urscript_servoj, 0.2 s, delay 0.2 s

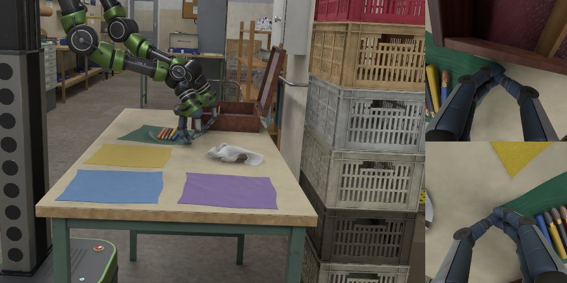R joints -12 12 65 -33 -51 -121, 570 -164 876, -2 1 -100, -86 52 2, 0, tips 0 -5 145, 12 3 147, -12 2 147. L joints -19 24 47 -26 -38 -139, 619 65 876, -2 0 -100, 99 11 -2, 0, tips 0 5 145, 12 -1 147, -12 0 147. Torso joints 834. Base. Camera 666 -1804 1286, -1 97 -25, 100 2 5
servoj([-0.2094, 0.2094, 1.1277, -0.5846, -0.8908, -2.1169]) # right
rq_move(255) # right
set_thumb([0.000, -0.005, 0.145]) # right
set_index([0.012, 0.003, 0.147]) # right
set_middle([-0.012, 0.002, 0.147]) # right
servoj([-0.3326, 0.4186, 0.8214, -0.4531, -0.6638, -2.4194]) # left
rq_move(255) # left
set_thumb([0.000, 0.005, 0.145]) # left
set_index([0.012, -0.001, 0.147]) # left
set_middle([-0.012, 0.000, 0.147]) # left
set_torso([0.834])
set_base([0.000, 0.000, 0.0000])

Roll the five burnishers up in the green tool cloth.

servoj([-0.2074, 0.1959, 1.1684, -0.5706, -0.9127, -2.1379]) # right
set_thumb([0.000, 0.009, 0.139]) # right
set_index([0.012, -0.008, 0.142]) # right
set_middle([-0.012, -0.009, 0.142]) # right
servoj([-0.3355, 0.4003, 0.8754, -0.4358, -0.6972, -2.4406]) # left
set_thumb([0.000, 0.006, 0.145]) # left
set_index([0.012, -0.004, 0.147]) # left
set_middle([-0.012, -0.004, 0.147]) # left
set_base([0.000, 0.000, 0.0001])
